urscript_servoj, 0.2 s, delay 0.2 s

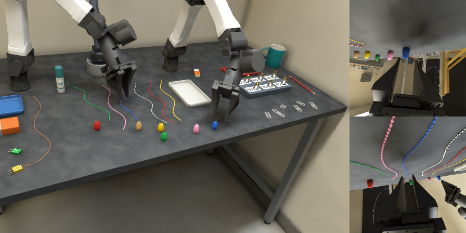R joints 63 4 125 17 119 40, 277 3 43, 65 21 -73, -27 96 4, 22. L joints -5 19 108 23 54 -47, 493 260 43, 45 -56 -69, 79 62 2, 36. Camera 1101 -306 582, -69 44 -57, 46 88 12
servoj([1.1049, 0.0725, 2.1842, 0.3042, 2.0731, 0.6899]) # right
rq_move(180) # right
servoj([-0.0809, 0.3295, 1.8782, 0.4049, 0.9353, -0.8151]) # left
rq_move(133) # left

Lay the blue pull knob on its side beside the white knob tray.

servoj([-0.0674, 0.3828, 1.9531, 0.2542, 0.9173, -0.7838]) # left
rq_move(132) # left
